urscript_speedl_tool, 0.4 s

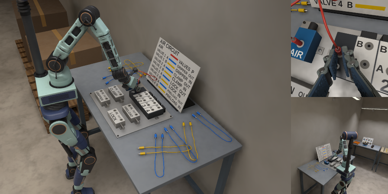R -50 1089 1511, 33 77 54, 85 1 -53, 13. Base. Camera 1161, 0 61 79, 100 -1 0

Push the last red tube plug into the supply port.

speedl(in_tool([0.000, 0.000, 0.000, 0.00, 0.00, 0.00]), a=5)
rq_move(213)
set_base([0.000, 0.000, 0.000])
